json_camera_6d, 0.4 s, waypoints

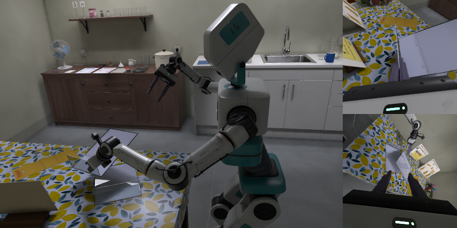R -99 -98 1484, -48 83 -29, -80 -55 -25, 60. L -375 257 1249, -52 50 69, 54 -43 72, 2. Base. Camera 825, -6 -92 -38
{"right": {"position": [-0.099, -0.098, 1.484], "rotation": [0.367, -0.108, -0.924, -0.797, -0.549, -0.252], "gripper": 0.060}, "left": {"position": [-0.375, 0.257, 1.249], "rotation": [-0.662, -0.748, 0.048, 0.542, -0.434, 0.720], "gripper": 0.002}, "base": [0.000, 0.000, 0.000]}

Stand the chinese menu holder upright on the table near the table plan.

{"right": {"position": [-0.100, -0.099, 1.488], "rotation": [0.585, -0.017, -0.811, -0.699, -0.517, -0.493], "gripper": 0.060}, "left": {"position": [-0.282, 0.224, 1.299], "rotation": [-0.702, -0.710, 0.060, 0.672, -0.632, 0.385], "gripper": 0.000}, "base": [0.000, 0.000, 0.000]}
